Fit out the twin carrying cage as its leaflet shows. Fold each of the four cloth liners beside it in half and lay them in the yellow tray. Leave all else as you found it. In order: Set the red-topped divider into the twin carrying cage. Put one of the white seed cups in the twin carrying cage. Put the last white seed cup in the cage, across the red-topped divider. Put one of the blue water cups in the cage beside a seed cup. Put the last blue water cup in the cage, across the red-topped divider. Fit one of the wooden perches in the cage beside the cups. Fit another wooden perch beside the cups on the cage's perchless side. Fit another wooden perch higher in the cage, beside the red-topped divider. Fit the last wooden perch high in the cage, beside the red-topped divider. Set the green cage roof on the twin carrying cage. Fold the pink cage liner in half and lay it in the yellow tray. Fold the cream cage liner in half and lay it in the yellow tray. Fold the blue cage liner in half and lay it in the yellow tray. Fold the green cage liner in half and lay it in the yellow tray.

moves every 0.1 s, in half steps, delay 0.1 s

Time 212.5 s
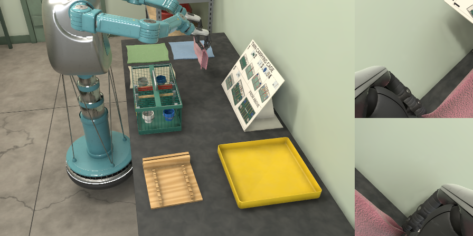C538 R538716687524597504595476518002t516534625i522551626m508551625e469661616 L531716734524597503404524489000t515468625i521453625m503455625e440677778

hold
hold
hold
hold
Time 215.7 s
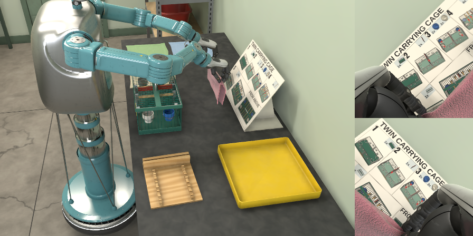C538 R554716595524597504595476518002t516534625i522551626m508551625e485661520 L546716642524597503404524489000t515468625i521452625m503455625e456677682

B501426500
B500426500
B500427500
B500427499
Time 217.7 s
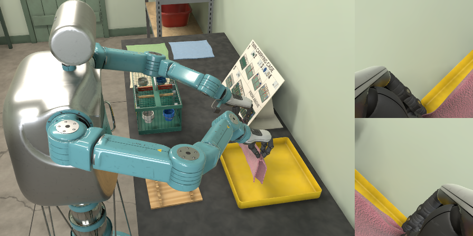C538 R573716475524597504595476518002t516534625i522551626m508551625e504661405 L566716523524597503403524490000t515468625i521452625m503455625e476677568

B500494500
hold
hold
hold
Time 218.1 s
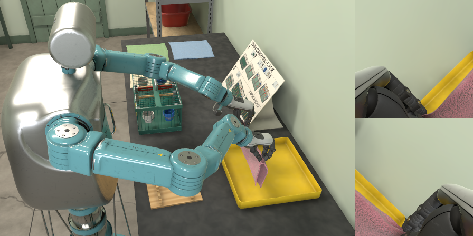C538 R574716472524597504595476518002t516534625i522551626m508551625e505661402 L567716520524597503403524490000t515468625i521452625m503455625e476677565

hold
hold
hold
hold
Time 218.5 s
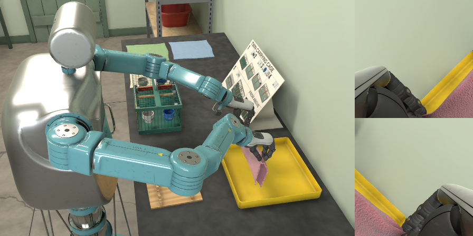C538 R574716473524597504595476518002t516534625i522551626m508551625e505661402 L567716520524597503403524490000t515468625i521452625m503455625e476677565

hold
hold
hold
hold
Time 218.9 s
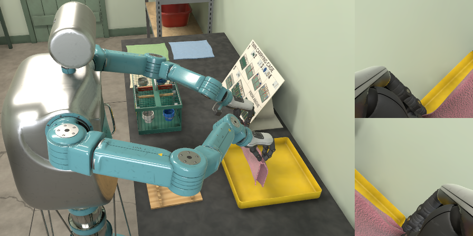C538 R574716473524597504595476518002t516534625i522551626m508551625e505661402 L567716520524597503403524490000t515468625i521452625m503455625e476677565

hold
hold
hold
hold
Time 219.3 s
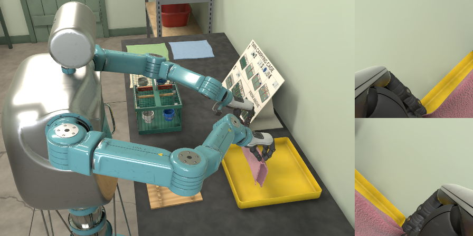C538 R574716473524597504595476518002t516534625i522551626m508551625e505661402 L567716520524597503403524490000t515468625i521452625m503455625e476677565

hold
hold
L500498500
R500498500
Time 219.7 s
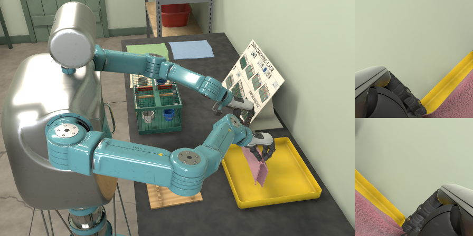C538 R574716473524597504595476518002t516534625i522551626m508551625e505661402 L567716520524597503403524490000t515468625i521452625m503455625e476677565

Re503506497 L500498500e504508504
R500498500e506510494 Le506514506
Re507514493 Le508518509
Re507514493 Le508516509
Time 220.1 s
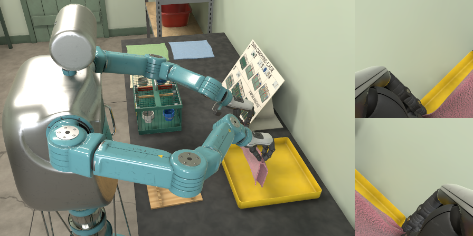C538 R574716473524597504595476518002t516534625i522551626m508551625e506663401 L567716520524597503403524490000t515468625i521452625m503455625e477679566

Re509518492 Le511522509
R500496500e509518492 L500496500e511522509
Re509520492 L500498500e511524509
Re510520493 Le513522507
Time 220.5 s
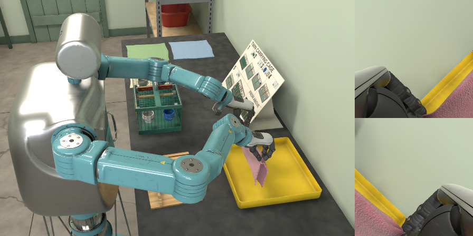C538 R574716473524597504595476518002t516534625i522551626m508551625e507666400 L567716520524597503403524490000t515468625i521452625m503455625e479682567

Re510522493 Le514524509
Re510522493 Le515526507
Re511522495 L500500500e515526507
R500500500e511524495 Le515526507
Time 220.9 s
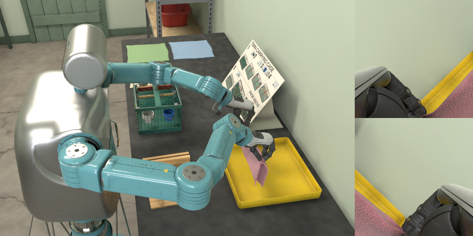C538 R574716473524597504595476518002t516534625i522551626m508551625e510672398 L567716520524597503403524490000t515468625i521452625m503455625e482689569

Re511522495 L500500500e514524506
Re509518497 Le513520505
R500500500e507514499 L500500500e510514502
Re504510499 L500502500e507512502
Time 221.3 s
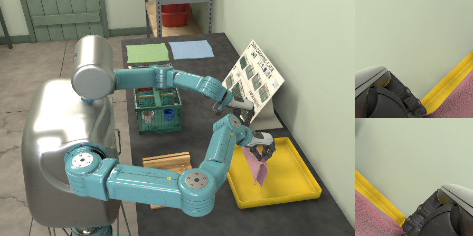C538 R574716473524597504595476518002t516534625i522551626m508551625e512676397 L567716520524597503403524490000t515468625i521452625m503455625e485693570

R500502500 Le504508502
hold
hold
hold
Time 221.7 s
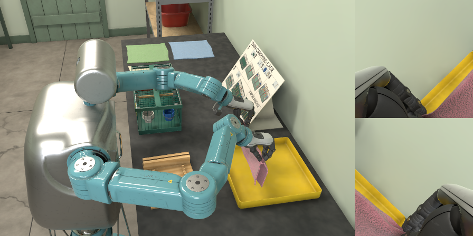C538 R574716472524597504595476518002t516534625i522551626m508551625e512677397 L567716520524597503403524490000t515468625i521452625m503455625e486694570

hold
hold
hold
hold
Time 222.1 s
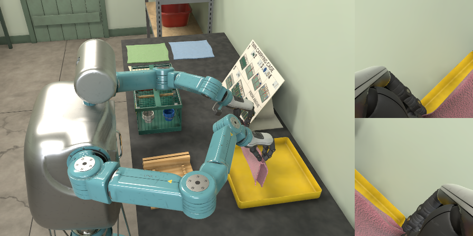C538 R574716472524597504595476518002t516534625i522551626m508551625e512677397 L567716520524597503403524490000t515468625i521452625m503455625e486694570

hold
hold
hold
hold
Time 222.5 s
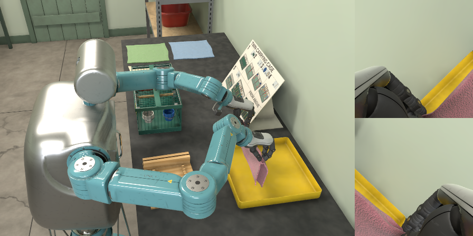C538 R574716472524597504595476518002t516534625i522551626m508551625e512677397 L567716520524597503403524490000t515468625i521452625m503455625e486694570

hold
hold
Le501478507
Le501456513
